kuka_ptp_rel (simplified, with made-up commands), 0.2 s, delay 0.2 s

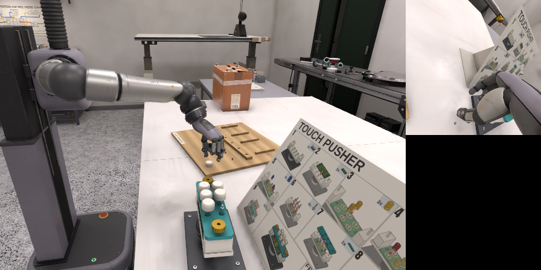R joints 115 70 55 97 -121 -70 83, 530 -397 856, 0 0 -100, 65 -76 0, 19, tips 12 17 105, 13 62 106, 5 37 62, -8 34 55. Torso joints 683. Base. Camera 362 -1067 1220, 19 90 -39, 98 -20 2

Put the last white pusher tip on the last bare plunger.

PTP_REL {A1 -2.42, A2 -6.07, A3 0.18, A4 0.35, A5 0.16, A6 -1.31, A7 6.97}
GRIP(18.8)
